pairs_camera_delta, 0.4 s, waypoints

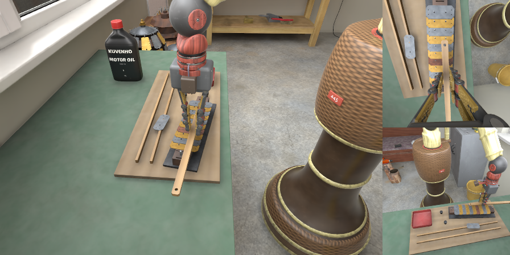R 6 -8 626, 3 75 66, 98 11 -16, 16. Camera 504, -2 -76 -65

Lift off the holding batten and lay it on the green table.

position x=-15 y=+102 z=-109 rotation rx=-0.3 ry=-3.2 rz=-2.6 grip=-16
